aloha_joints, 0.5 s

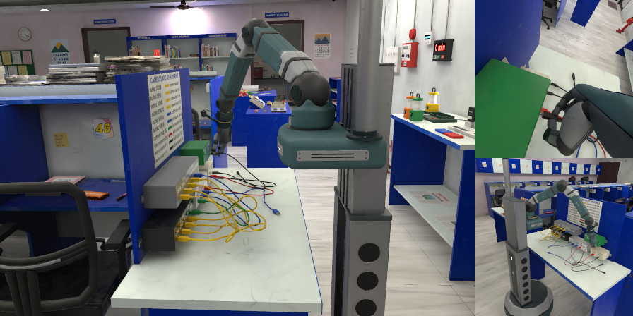R joints 56 51 92 24 57, 414 -453 147, 33 41 -85, -23 -84 -49, 2, tips 18 35 106, 18 59 108, 6 45 62. Torso joints 768. Base. Camera 189 1177 546, 8 -97 -24, -100 -7 -3
[0.970, 0.883, 1.614, 0.425, 0.986, 0.02, 0.018, 0.035, 0.106, 0.018, 0.059, 0.108, 0.006, 0.045, 0.062, 0.768, 0.000, 0.000, 0.000]

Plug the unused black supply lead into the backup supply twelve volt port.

[0.965, 0.888, 1.604, 0.431, 0.984, 0.00, 0.019, 0.043, 0.102, 0.019, 0.051, 0.104, 0.006, 0.045, 0.063, 0.768, 0.000, 0.000, 0.000]
